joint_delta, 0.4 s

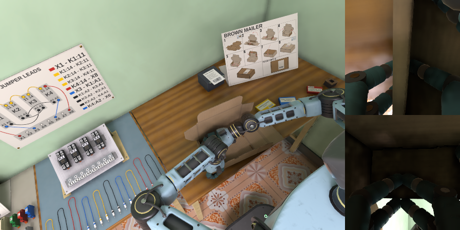R joints 58 40 -86 103 -84 17 52, 463 64 69, 23 88 -41, -97 25 -1, 0, tips 19 -6 131, 19 6 131, -19 4 131, -19 -9 131. L joints 74 35 -95 115 -108 88 -16, 371 97 17, 0 9 -100, -12 -99 -9, 3, tips 19 12 128, 19 -7 128, -19 -5 133, -19 5 133. Torso joints 661. Base. Camera 105 281 888, 59 -18 -79, -50 -85 -18

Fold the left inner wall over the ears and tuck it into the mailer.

R490493503484512507480500t500503498i500494497m500495498r500506498 L497498498492503498494497t500488495i501521488m500535476r500465476 T499
